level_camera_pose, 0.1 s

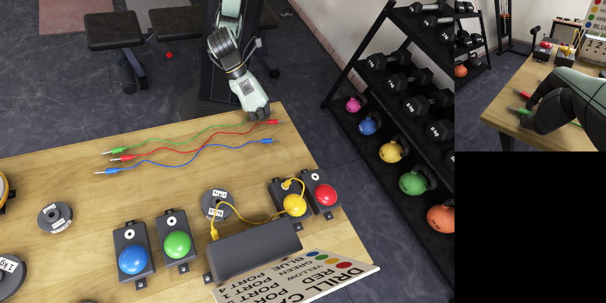R 199 659 565, 42 89 16, 37 0 -93, 5, tips 20 39 149, 22 73 150, 8 52 90, -13 49 79. Base. Camera 679, 10 85 51, 99 -12 0
R550665391542589516537500407005t500500500i500500500m500500500r500500500 B500500500

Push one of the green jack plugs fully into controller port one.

R550666391542589517537500407000t499506500i500494500r500500499
